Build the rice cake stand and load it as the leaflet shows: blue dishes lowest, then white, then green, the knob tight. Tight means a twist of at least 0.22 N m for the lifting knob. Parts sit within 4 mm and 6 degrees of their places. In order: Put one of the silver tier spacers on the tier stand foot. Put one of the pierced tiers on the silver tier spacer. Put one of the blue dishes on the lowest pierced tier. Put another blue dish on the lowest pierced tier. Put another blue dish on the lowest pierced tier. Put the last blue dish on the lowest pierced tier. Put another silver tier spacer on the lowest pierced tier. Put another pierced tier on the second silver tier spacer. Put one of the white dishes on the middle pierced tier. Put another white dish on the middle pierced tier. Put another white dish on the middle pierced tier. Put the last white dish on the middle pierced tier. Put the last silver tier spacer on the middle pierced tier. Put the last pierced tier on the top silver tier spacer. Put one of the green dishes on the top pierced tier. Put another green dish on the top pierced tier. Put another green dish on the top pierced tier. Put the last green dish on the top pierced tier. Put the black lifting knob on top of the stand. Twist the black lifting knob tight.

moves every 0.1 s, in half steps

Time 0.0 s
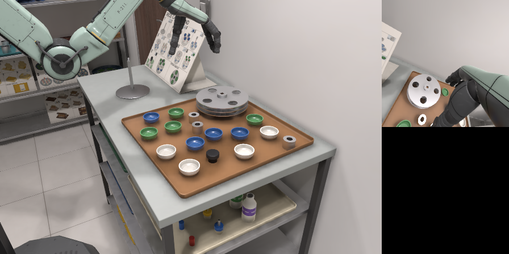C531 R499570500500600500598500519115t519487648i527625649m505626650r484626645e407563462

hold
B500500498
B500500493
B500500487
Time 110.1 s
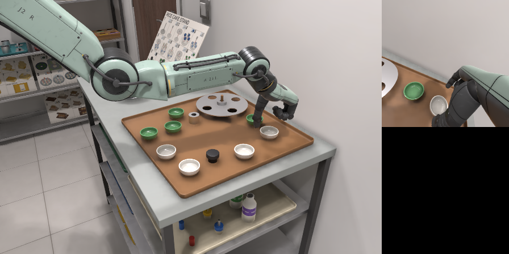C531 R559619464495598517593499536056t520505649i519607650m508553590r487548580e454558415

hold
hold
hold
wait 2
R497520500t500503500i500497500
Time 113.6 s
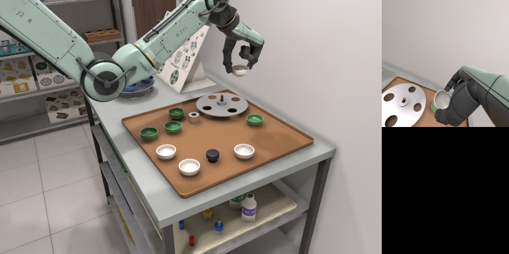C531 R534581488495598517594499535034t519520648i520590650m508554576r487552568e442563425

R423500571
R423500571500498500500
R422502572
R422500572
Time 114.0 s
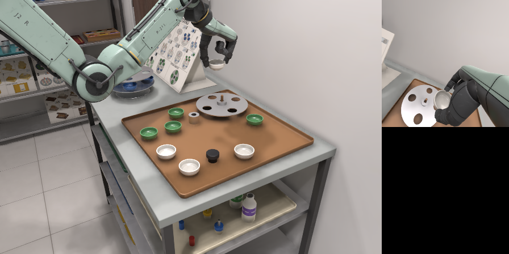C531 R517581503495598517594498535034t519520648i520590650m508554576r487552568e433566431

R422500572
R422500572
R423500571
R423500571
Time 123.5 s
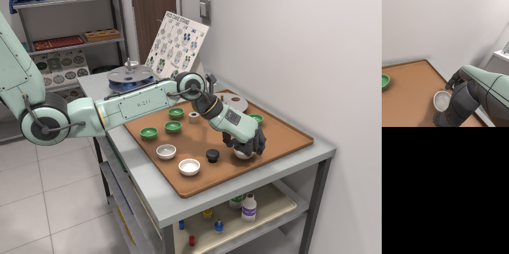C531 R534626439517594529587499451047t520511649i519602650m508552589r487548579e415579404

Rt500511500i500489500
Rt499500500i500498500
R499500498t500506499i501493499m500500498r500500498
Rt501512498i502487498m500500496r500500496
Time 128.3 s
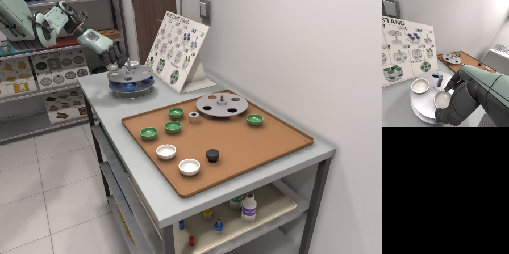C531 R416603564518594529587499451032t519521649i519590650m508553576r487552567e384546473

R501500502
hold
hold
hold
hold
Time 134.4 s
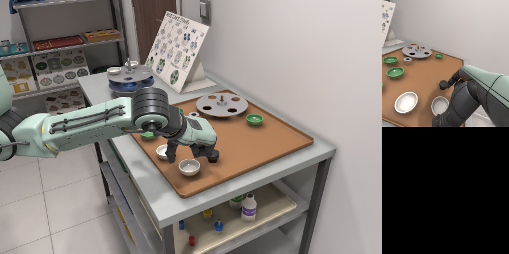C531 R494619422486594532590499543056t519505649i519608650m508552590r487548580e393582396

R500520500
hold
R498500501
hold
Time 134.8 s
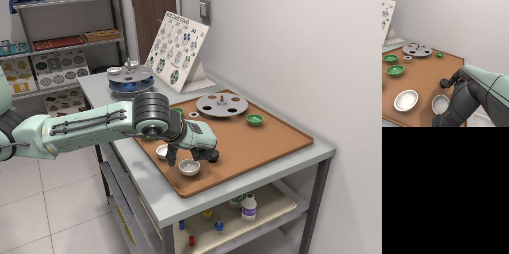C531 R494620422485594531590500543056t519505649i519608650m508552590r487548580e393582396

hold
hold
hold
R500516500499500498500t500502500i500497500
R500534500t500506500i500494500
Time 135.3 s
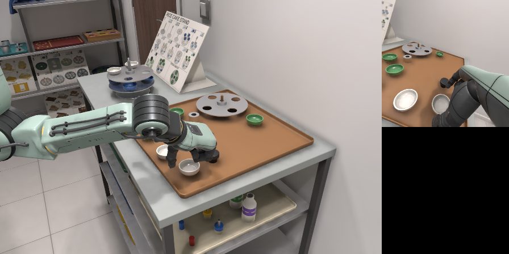C531 R494623422486594531590499543055t519506649i519606650m508552590r487548580e392582396

R498536501t500509500i500491500
R500528500t500511500i500490500
R500516500t500510500i500489500
Rt500510500i500489500
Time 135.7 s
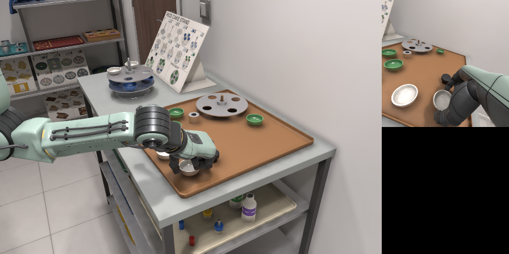C531 R494628422486594531590499543036t519517649i519594650m508552590r487548580e392582396

Rt500508500i500495500
Rt500498500i500499500
Rt501504499i501493499m500500498r500500498
Rt501511498i502485498m500499496r500500496
Rt501517497i502482497
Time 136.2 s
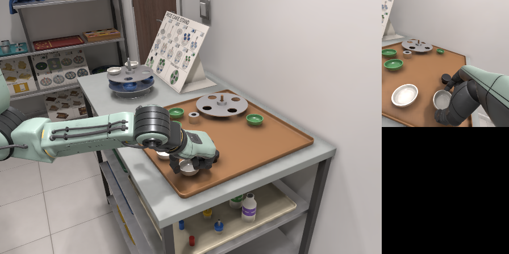C531 R494628422486594531590499543033t520519649i519590650m508552588r487548578e391582396

Ri502484497m500500496r500500496
Rt501519497i502482497m500500496r500500497
Rm500500496r500500497
R500496500m500500496r500501497
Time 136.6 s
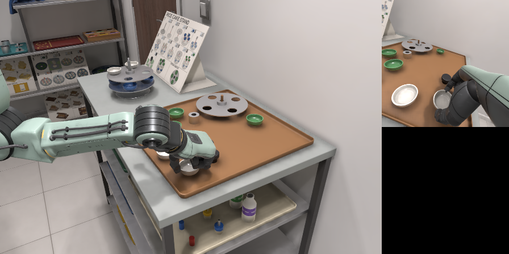C531 R494628422486594531590499543032t520520648i519590650m508552583r487548574e391582396

R500482500m500500496r500501497
R498464504
R494446521502498499500m500500497r500501497
R486436543
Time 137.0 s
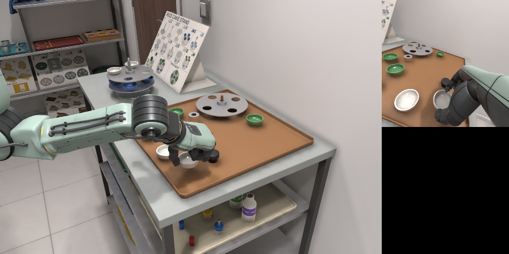C531 R493620424486594531590499543032t520520648i519590650m508552579r487549570e391582396

R479444566500498500500m500501498r500501498
R474460586500496500500r500501498
R471476594
R470484597500496500500t500519497m500501499r500501499
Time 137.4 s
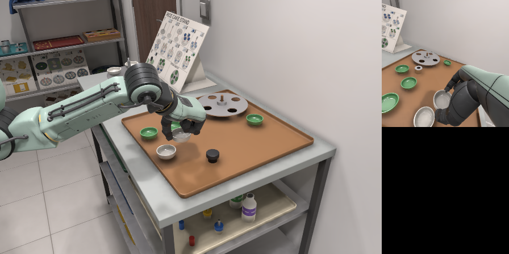C531 R488611441486594530589499545032t520520648i519590650m508553577r487551568e389582396

R469488598501496502500
R470490599503496500500
R472490598
R472490598502496499500
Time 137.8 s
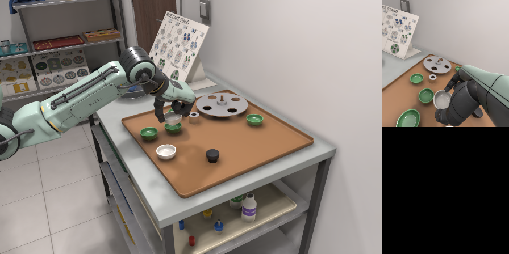C531 R481609463485594530588499547033t519520648i519590650m508554576r487551567e390582396

R470490599
R469492598503496500500
R469490598503496500500
R472490598501496502500
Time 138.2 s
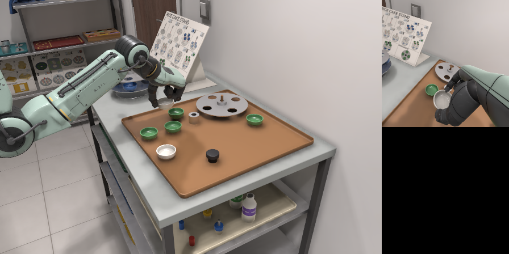C531 R475607482484594530587499550033t519520648i519590650m508554576r487551567e395582399

R472490598501496502500
R470492599503496500500
R469490598502496499500
R469490598502496499500
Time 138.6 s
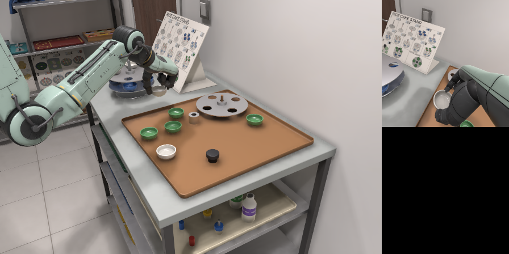C531 R467605506483594529585499553033t519520648i519590650m508554576r487551567e401581408

R472490598502496499500
R472490598501496502500
R470490597501496502500
R469490598502496499500
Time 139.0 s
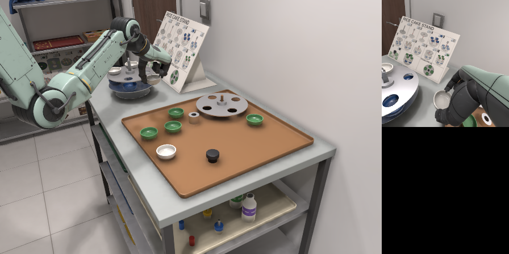C531 R461603528482594529583499555033t519520648i519590650m508554576r487551567e406578421

R469490598502496499500
R472490598
R473492597500498500500
R472494592500498500500
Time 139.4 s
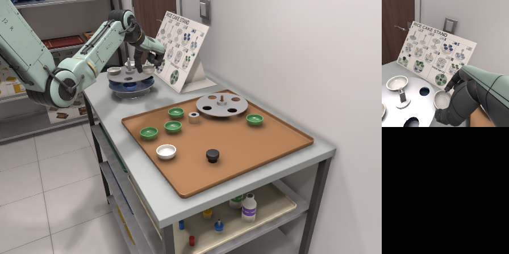C531 R454601550481594528582499557033t519520648i519590650m508554576r487551567e409572437

R477498579503498500500
R481504562
R489510540502498499500
R495512519
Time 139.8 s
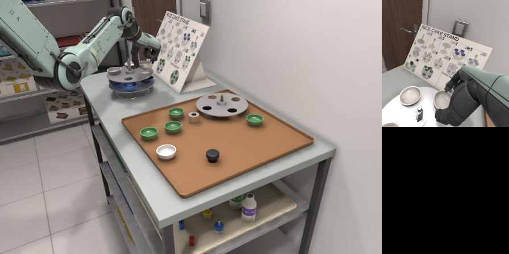C531 R449602564481594528581499558033t519520648i519590650m508554576r487551567e409566447

R499508506
R501502502
hold
hold
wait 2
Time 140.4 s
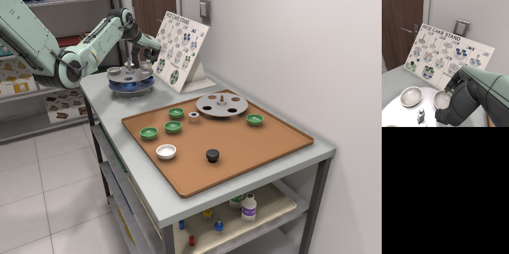C531 R449603565481594528581499558033t519520648i519590650m508554576r487551567e409566448

hold
R500510500
R500520500
R500522500
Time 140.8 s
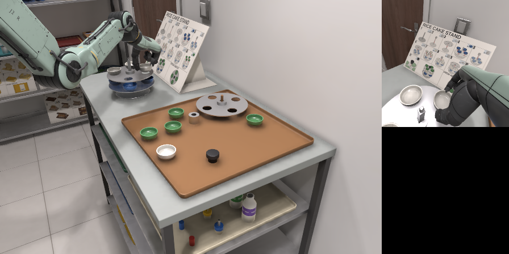C531 R449606565481594528581499558033t519520648i519590650m508554576r487551567e409566448

R502516499
hold
hold
hold
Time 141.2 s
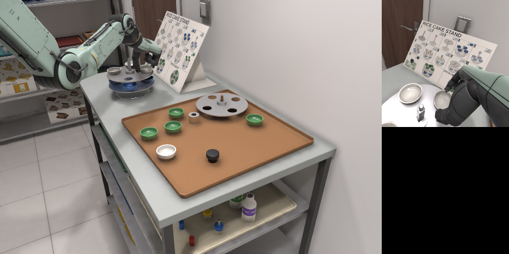C531 R449607565481594528581498558033t519520648i519590650m508554576r487551567e409566447

R500502500t500509499i501490499
Rt500501500i500499500
Rt500499500i500501500
hold
Rt500499500i500501500
Rt500499500
hold
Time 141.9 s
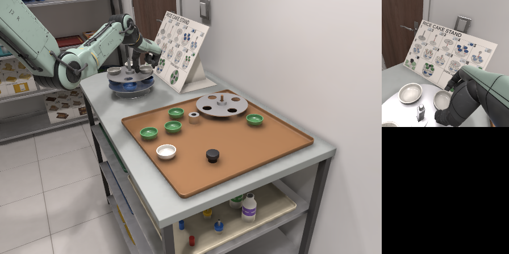C531 R449608565481594528581499558037t519517649i519592650m508554576r487551567e409566447

R500486500t500496500i500505500m500500501r500500501
R500470497500502500500t500493500i500508500m500499506r500498506
R506470469498510501500t501491500i501511500m500500507r500497508
R512482436498518501500t501489500i501511500m500500507r500497508
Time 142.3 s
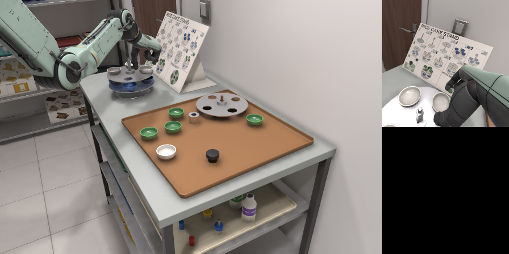C531 R450603563482594529583499556046t519511649i519600650m508553581r487549572e409567446

R517496411497524500500t501493500m500500507r500499506
R520504398496530501500m500499506r500500504
R520512395494534502500m500499505r500500503
R522514397494536502500
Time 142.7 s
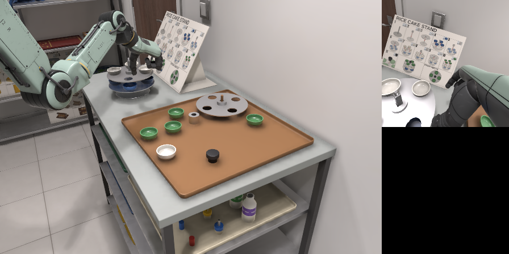C531 R454603542488594530593500536056t520504649i520607650m508552588r487548579e405574432

R521514400493538501500r500500501
R520514404493538501500
R518514408493536501500
R519514410493536501500
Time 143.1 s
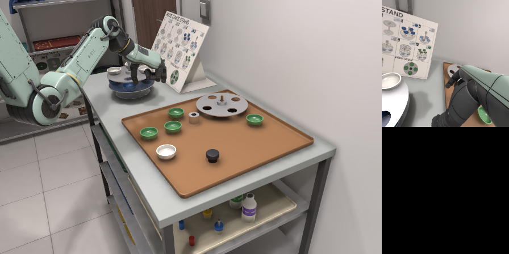C531 R459606521495595529600502509056t520504649i520607650m508552590r487548580e401578421

R519514410493538501500
R519512412493538501500
R519512412494538502500
R519512412494538502500
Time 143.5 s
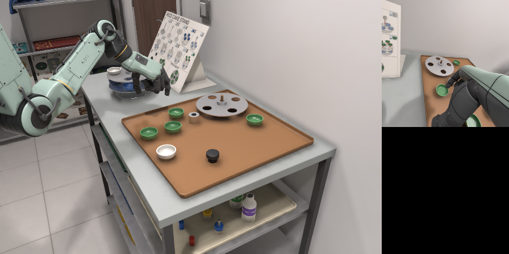C531 R463608501502596526598503481056t520504649i520607650m508552590r487548580e398580413

R517512411493538501500
R517512411493538501500
R519514410493538501500
R521512408494538499500
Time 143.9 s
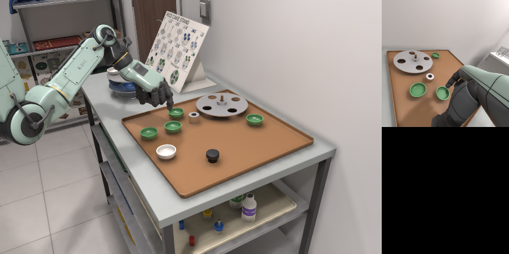C531 R467611481508597521589503454056t520504649i520607650m508552590r487548580e396581406

R521514403493538501500
R521514400493538501500
R520516398494536502500
R521518400496534501500
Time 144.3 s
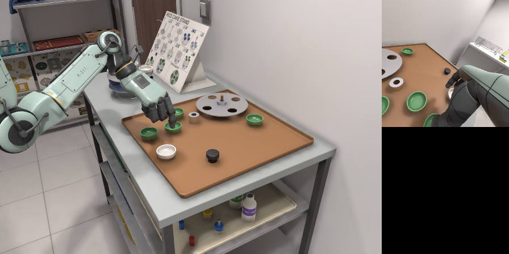C531 R472614460512598515573502432056t520504649i520607650m508552590r487548580e393582400

R519520410494528499500
R516520425494522499500
R511520450496516501500
R507520474497510500500
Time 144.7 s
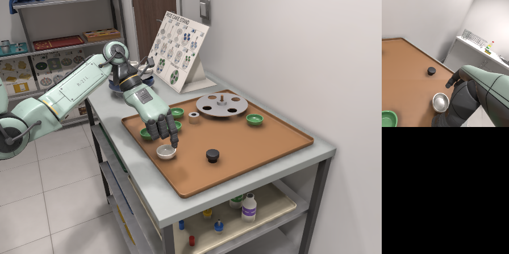C531 R475618443514598511560501420056t520504649i520607650m508552590r487548580e391582396

R504514489
R500504497499502498500
R499500498
hold
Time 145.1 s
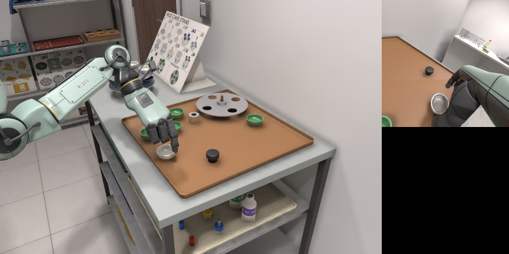C531 R476620442515598510558500419056t520504649i520607650m508552590r487548580e390582396

hold
hold
hold
R502518499498500501500t500504500i500498500
R503534500t500507500i500494500
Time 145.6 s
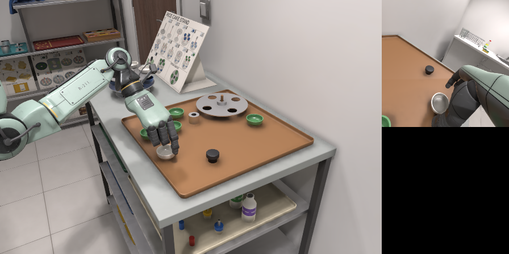C531 R476623442514599509558499419054t520506649i520606650m508552590r487548580e390582396

R503536500t500510500i500491500
R500528500t500511500i500490500
R499516498t500511500i500489500
Rt500511500i500489500
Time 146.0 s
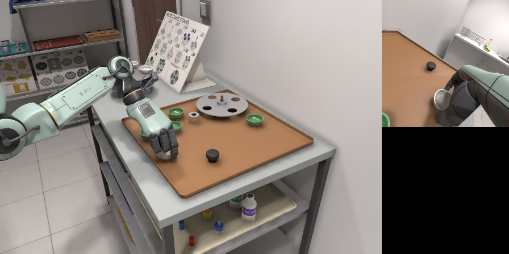C531 R476628442514599509558499419035t520518649i520594650m508552590r487548580e390582395

Rt500501500i500497500
Rt500506499i501493499m500500497r500500498
Rt501513498i502486498m500499496r500500496
Rt501517497i502484497
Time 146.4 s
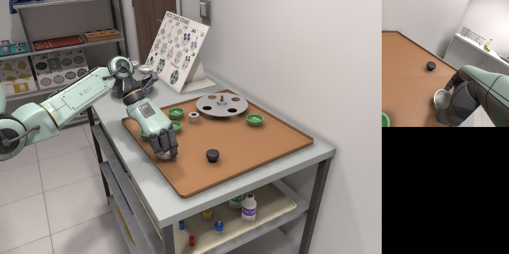C531 R476628442514599509558499419032t519520648i520591650m508552586r487548577e390582395

Rt502519497i502482497m500500496r500500496
Rm500500496r500500497
Rm500500496r500500497
Rm500500496r500501497
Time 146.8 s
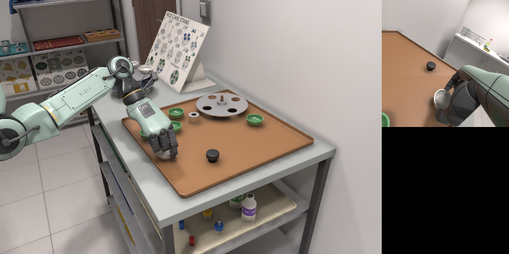C531 R476628442514599509558499419031t520521648i520591650m508551582r487548573e390582395

R500498500
R500486503m500500496r500501497
R499472511500498500500
R500466538500494500500m500501497r500501497
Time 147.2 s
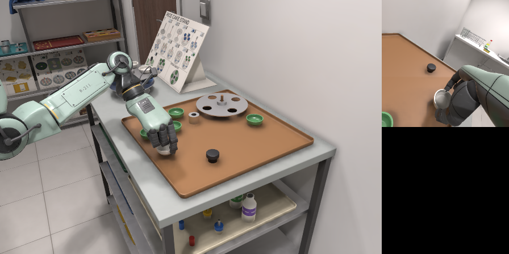C531 R476624444514599509559499419031t520521648i520591650m508552578r487550570e390582396

R500468567500490500500
R498472587500486500500
R496478596500486500500m500502499r500502499
R490480599500484500500
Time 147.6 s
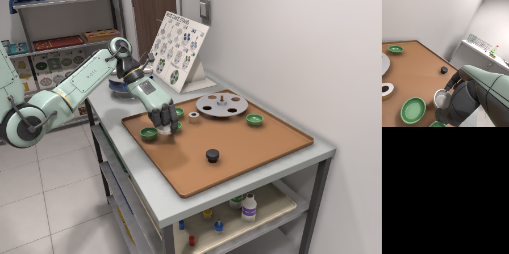C531 R475618463514598510567498426032t520521648i520591650m508554576r487551568e397581405

R480480596501482502500
R472480595501482502500
R465480593501482502500
R460480590501480502500
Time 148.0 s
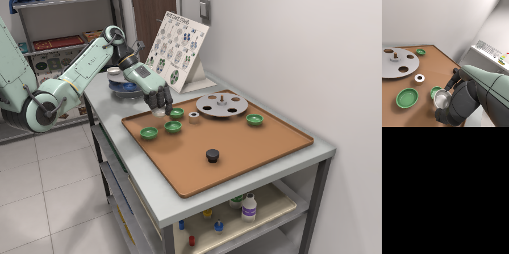C531 R469614484512599512576498436033t520521648i520591650m508554576r487552567e401579417

R456480588503480500500
R454480586503480500500
R452480586501480502500
R452482586501480502500
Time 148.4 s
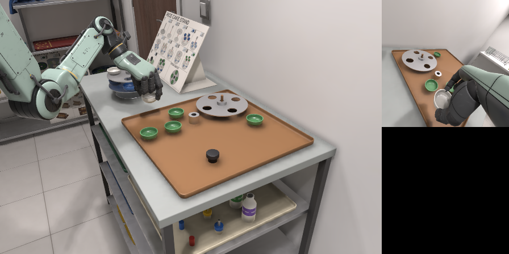C531 R458609503510599514585499448033t520521648i520591650m508554576r487552567e400577427

R452480586501480502500
R452480586501480502500
R452480586503480500500
R452480586502482499500
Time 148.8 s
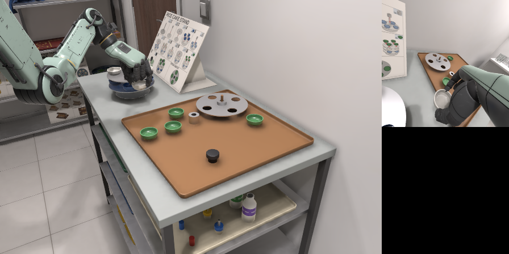C531 R447605523508598515592498461033t520521648i520591650m508554576r487552567e399572438

R452480586500484500500
R453482585501484502500
R455486581501484502500
R459490570501488502500
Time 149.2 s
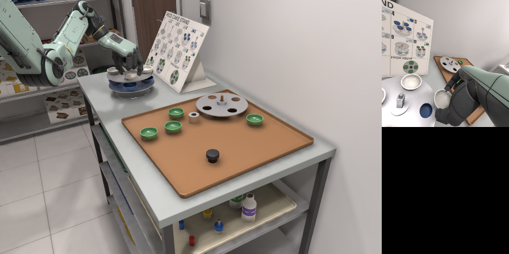C531 R438602539506599515596498471033t520521648i520591650m508554576r487552567e396565451

R468496555503492500500
R479504535503494500500
R490510519
R495508507
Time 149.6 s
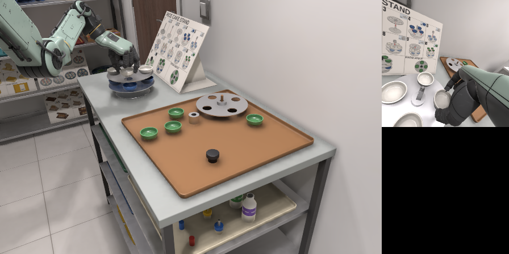C531 R433603548506599516597499475033t520521648i520591650m508554576r487552567e394561457

hold
hold
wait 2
Rt503518497i501482497
hold
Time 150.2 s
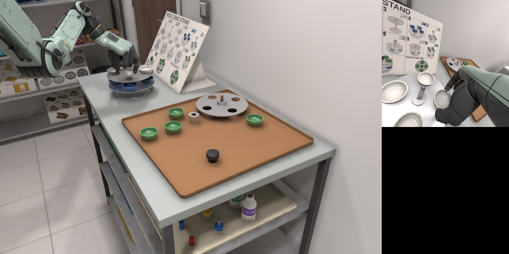C531 R432603548505598517597499475033t520521648i520591650m508554576r487552567e394562457

hold
R503508500
R504518499
R504518499
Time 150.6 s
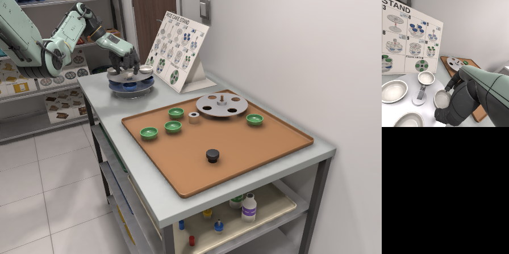C531 R433605548505598517597499475033t521521648i519591650m508554576r487552567e394562457

R502514499
R500506500
hold
hold
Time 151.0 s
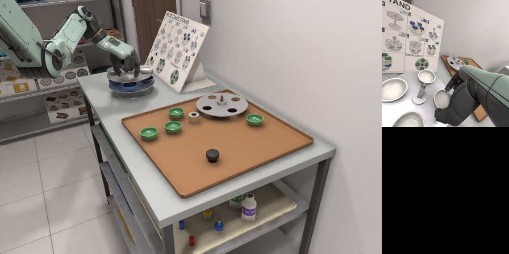C531 R433607548505598517597499475033t521521648i519591650m508554576r487552567e394562457

hold
R500502500t500509499i501491499
Rt500501500i500499500
Rt500499500i500501500
hold
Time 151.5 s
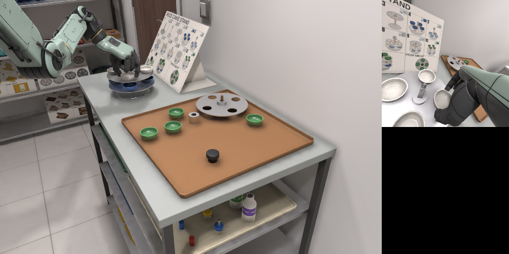C531 R433607548505598517597499475035t521519648i519593650m508554576r487552567e394562457

Rt500499500i500501500
hold
Rt500495500i500505500m500500501r500500501
R500486500t500495500i501505500m500499506r500498505
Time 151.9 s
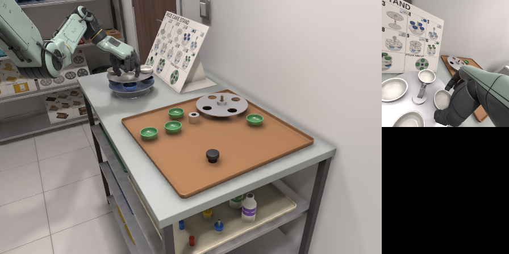C531 R433607548505598517597499475040t521516648i519596650m508554576r487552568e394562457

R500468500500498500500t499496500m500499507r500499506
R508450494t499499500i500501500m500500507r500499506
R519436485502496499500m500500507r500499506
R536444471503494500500m500499506r500498505
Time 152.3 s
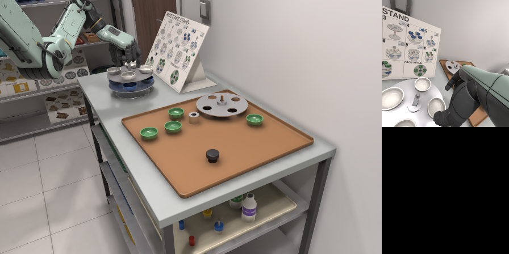C531 R436595546505598518598499478043t520514648i519598650m508553586r487550576e395562456

R553468454503494500500t500501500m500499505r500498505
R567494443504494499500
R575514436506494498500
R576526432506492498500i501500500
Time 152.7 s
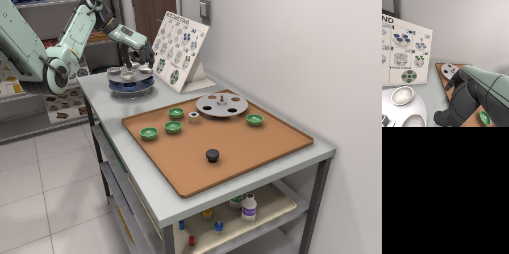C531 R451595534505597522599499483042t520514648i519598650m508553589r487548580e400569445

R576530432506492498500
R576532435505492496500
R575532436505492496500
R575532434506492498500
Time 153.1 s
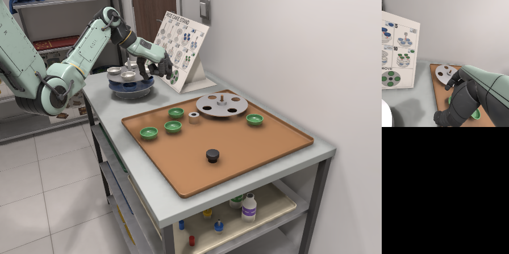C531 R467602519504596526599498490042t520514648i520598650m508553589r487548580e403575430

R575532434506492498500
R575532434506492498500
R575532434506492498500
R575532436506494498500
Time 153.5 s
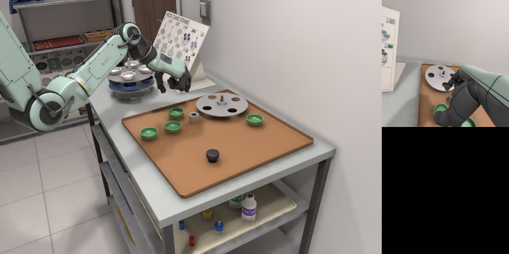C531 R484609505503595531600498496042t520514648i520598650m508553589r487548580e405579417

R571534439506494498500
R562536446505494496500
R550532457503496497500
R533528471
